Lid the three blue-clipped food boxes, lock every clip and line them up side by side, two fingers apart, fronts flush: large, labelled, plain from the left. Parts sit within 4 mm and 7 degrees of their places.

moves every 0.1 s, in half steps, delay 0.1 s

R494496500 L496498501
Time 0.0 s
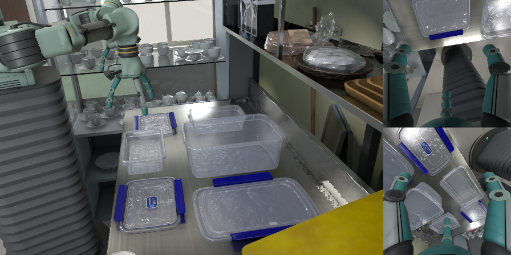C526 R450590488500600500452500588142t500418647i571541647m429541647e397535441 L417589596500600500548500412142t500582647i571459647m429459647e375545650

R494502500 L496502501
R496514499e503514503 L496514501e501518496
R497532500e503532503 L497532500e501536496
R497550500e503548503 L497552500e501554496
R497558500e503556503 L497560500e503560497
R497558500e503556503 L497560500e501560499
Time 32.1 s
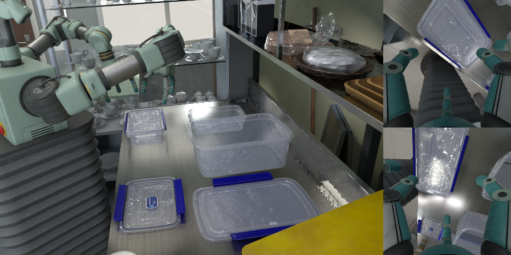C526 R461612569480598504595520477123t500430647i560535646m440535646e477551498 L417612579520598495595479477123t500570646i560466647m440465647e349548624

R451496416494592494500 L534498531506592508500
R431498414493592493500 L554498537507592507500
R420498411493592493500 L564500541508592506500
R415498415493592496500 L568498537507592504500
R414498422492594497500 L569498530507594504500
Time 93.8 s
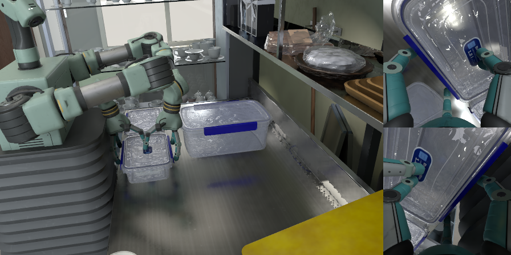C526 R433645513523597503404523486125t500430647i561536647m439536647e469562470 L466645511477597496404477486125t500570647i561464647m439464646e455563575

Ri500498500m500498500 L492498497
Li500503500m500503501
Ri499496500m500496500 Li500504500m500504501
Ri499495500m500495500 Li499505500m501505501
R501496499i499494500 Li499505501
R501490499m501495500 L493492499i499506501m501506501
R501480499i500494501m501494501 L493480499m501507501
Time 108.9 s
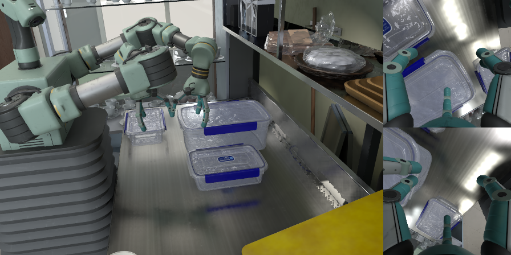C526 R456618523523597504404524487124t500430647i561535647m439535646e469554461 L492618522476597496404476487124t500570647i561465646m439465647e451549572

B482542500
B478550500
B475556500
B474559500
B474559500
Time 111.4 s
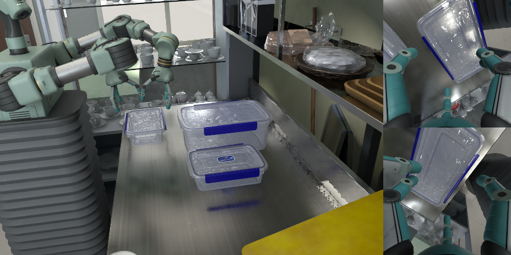C526 R422623578524597503404524487124t500430647i561535647m439535646e437557514 L458623576476597496404476487124t500570647i561465646m439465647e420551625

R499572499 L499574499
R497560497 L497560497
R497546497 L496546499
R497538497500500500500 L496536499
R497532500 L496532499
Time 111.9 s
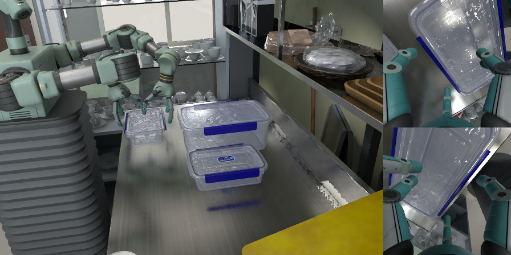C526 R422638578524597504404524487124t500430647i561535647m439535646e439568515 L458638576476597496404476487124t500570647i561465646m439465647e422561625

R497526500 L497526500
R500518500 L496518499
R506508500 L492508497
R513502499 L482502496
R517498500 L479498496
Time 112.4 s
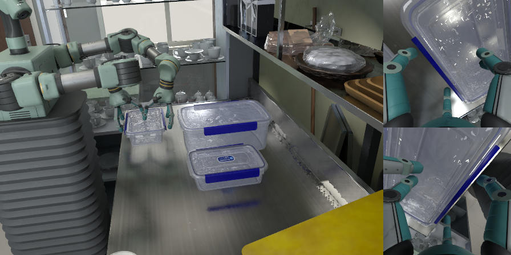C526 R423644578524597504404524487124t500430647i561535647m439535646e439572515 L457644576476597496404476487124t500570647i561465646m439465647e423565625

R514498500 L482496496
L489496497
R506496500m500498501 L492496497501500501500
R503490500i499497500 L493490499i500503501
R503480500i499496500 L494480497m500504500
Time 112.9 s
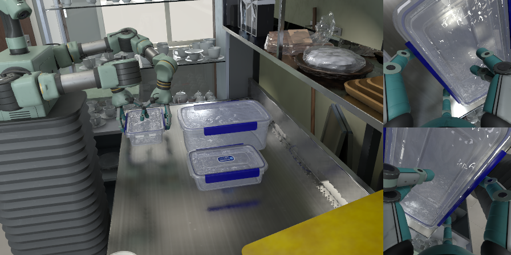C526 R425644578523597503404524486126t500430647i561538646m439538646e439572514 L455644576477597497404476487126t500570647i561462646m439462646e422565626

R501458499m501496501 L496458499i499504501
R501434499i500494501m501495501 L494434500i499505501m500505500
R500408497501498499500 L494408500500496500500i499505501m500506500
R500392494500494500500i500493501m501495501 L493394501500492500500i499506501
R501392493499488499500m502495501 L493394504501488501500m500507501
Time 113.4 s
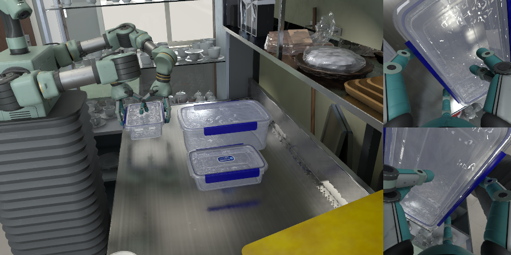C526 R425635578523597504404524486126t500430646i560537646m439537647e439565513 L455634576477597497404477486126t500570647i561463646m440462646e421558627

R501402490499482499500 L492404506500484503500i498506501
R501428490500482497500i500493500m502494500 L492428506500482503500
R503450492501484499500 L493450504500484503500m499507501
R503472494i500492501 L493474501500488503500m499508500
R503484497500494500500i500492501m502494501 Li498506500
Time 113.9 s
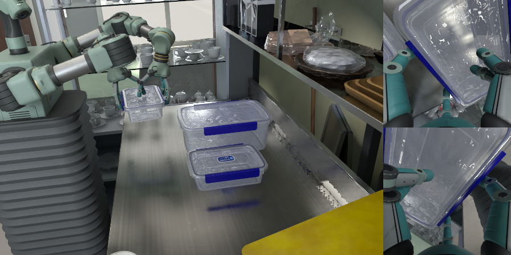C526 R425616577523597506406524476125t500430646i561537646m439536646e437552509 L455616578478597494406477476125t500570647i561464647m439463646e417547629

Li498506500
Ri499492501m502493501 Li498506500m500508501
Ri499491501 Lm501508501
Li499507501
B500497500
Lm502509501 B501491500
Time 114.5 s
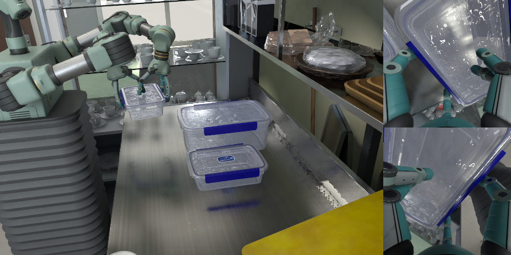C526 R425615576522597507406523473125t500430646i561536646m439536646e437551508 L455615578478597493407477473125t500570647i560464646m438464646e417547629

B503483500
Rm502493501 L493498490 B504476500
Ri498491501 B505469500
Rm502493502 B505462500
B506456500
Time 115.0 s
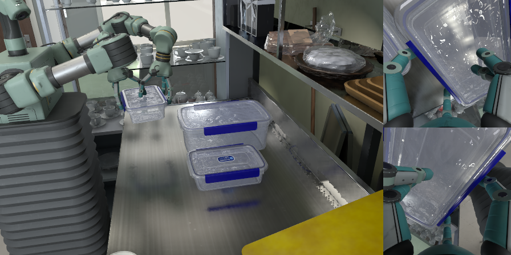C526 R427615567522597506406523473125t500430647i561536646m439535646e440551498 L458615569478597493407477473125t500570647i561465646m439464646e420547619

Lm502509501 B507451501
R504496499i498491501 B508446501
B509442500
Ri498490501 B509438500
B510434500
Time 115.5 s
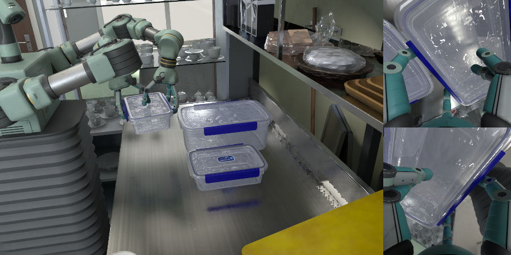C526 R436615538522597506407523473125t500430647i561535647m439535647e449551465 L466614540478597493407477473124t500570647i561465646m439465646e429547587

Rm502492500 Li499507502m502510501 B510430500
B510428500
Li498507502 B510427500
Li498507501 B511427500
B511427500
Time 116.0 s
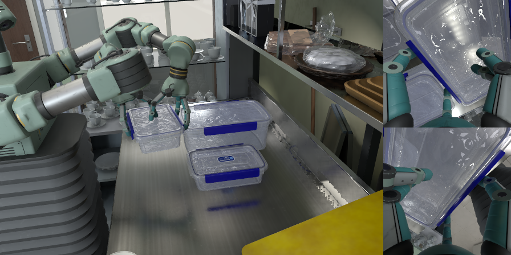C526 R446615501522597507407523473124t500430647i561535647m439535646e460551429 L477615503478597493406477473124t500570647i561465647m440465647e439547550

B511428500
Li498507500 B510429500
B510431500
Rm503493501 B510433501
B509437501
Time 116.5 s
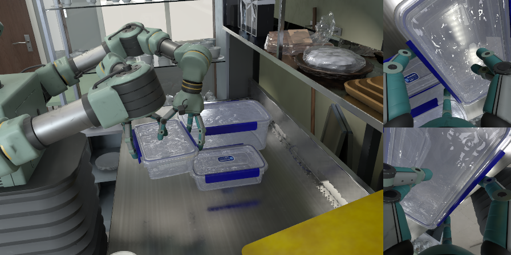C526 R457615464522597507407523473124t500430647i561535647m439535646e471551392 L488615466478597493407477473124t500570647i561465647m439465647e450547514

L490498499500500503500i497507501 B508441500
B508446500
B508451500
Ri498490501 Lm501510501 B506457500
B505462500
